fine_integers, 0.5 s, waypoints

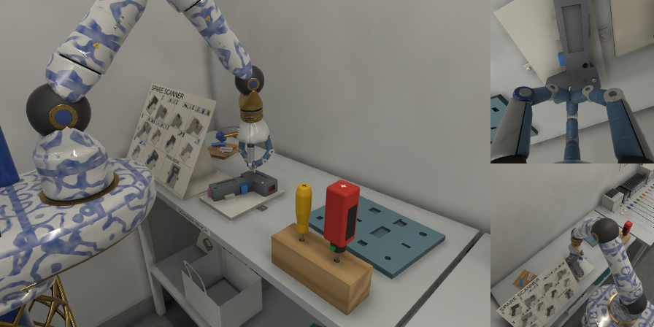R 502 -68 887, 8 7 -99, 78 62 11, 0, tips 0 -12 132, 5 3 132, -6 3 132. Base. Camera -73 -743 1303, 57 71 -42, 77 -64 -5
50153,-6825,88690,13500,27834,1481,9,0,-1176,13190,490,307,13194,-573,326,13228,0,0,0

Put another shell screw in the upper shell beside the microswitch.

49456,-5457,88595,4778,29944,1682,0,0,-927,13078,98,49,12865,-154,89,12899,1,18,-1
